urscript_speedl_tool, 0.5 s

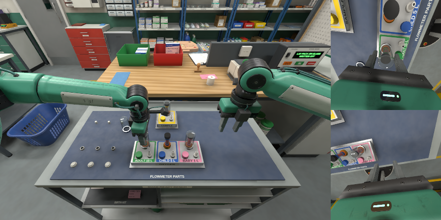R 232 367 317, -1 100 -2, 100 1 -1, 42. L -92 461 347, 0 100 1, -9 1 -100, 50. Base. Head 0 41. Camera 570, 0 66 75, 100 0 0

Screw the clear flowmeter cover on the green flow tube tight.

speedl(in_tool([0.000, 0.000, 0.000, 0.00, 0.00, 0.00]), a=5) # right
rq_move(158) # right
speedl(in_tool([0.000, 0.000, 0.000, 0.01, 0.00, 1.00]), a=5) # left
rq_move(171) # left
set_base([0.000, 0.000, 0.000])
set_head([0.00, 0.00])
